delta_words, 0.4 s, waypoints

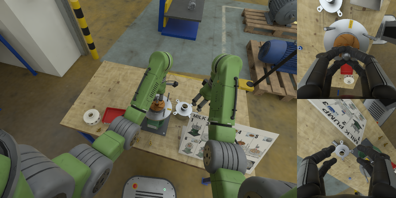R 273 595 371, 0 100 0, -88 0 -48, 52, tips 18 -34 147, 18 34 147, -18 35 146, -18 -34 147. L 49 630 433, 0 100 0, -12 0 -99, 0, tips 19 4 147, 18 -8 146, -18 -6 147, -18 5 147. Base. Head 6 56. Camera 1660, 0 83 56, 100 0 0

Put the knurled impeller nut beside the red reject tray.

R right 0 close 16t500509500i500492500m500492500r500508500 L left 22 up 65 near 9 cw 23 open 1t499494497i500507497m500510496r500492496 B500499500 E498500
